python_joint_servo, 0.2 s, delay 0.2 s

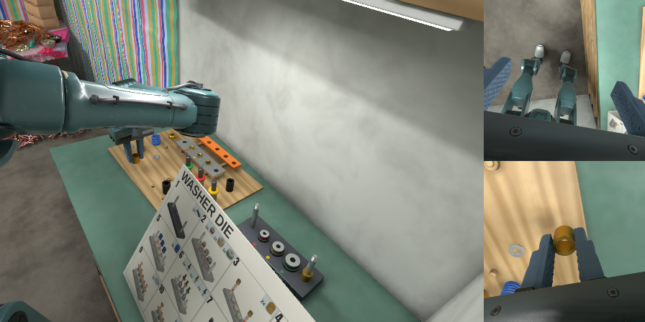R joints 49 63 -70 96 -110 75 6, 429 -362 72, 1 0 -100, -43 90 -1, 23. L joints 116 8 -92 75 114 -98 68, 457 -15 438, 0 0 -100, 0 -100 0, 110. Torso joints 486. Base. Camera -308 -421 637, 74 -28 -62, -26 -96 12
right.servo_j([0.855, 1.107, -1.217, 1.676, -1.918, 1.305, 0.110])
right.gripper.move(0.023)
left.servo_j([2.022, 0.140, -1.606, 1.302, 1.998, -1.713, 1.187])
left.gripper.move(0.110)
torso.move(0.486)
base.move(0.000, 0.000, 0.000)

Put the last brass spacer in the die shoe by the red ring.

right.servo_j([0.867, 1.384, -1.150, 1.874, -1.777, 1.343, 0.038])
right.gripper.move(0.014)
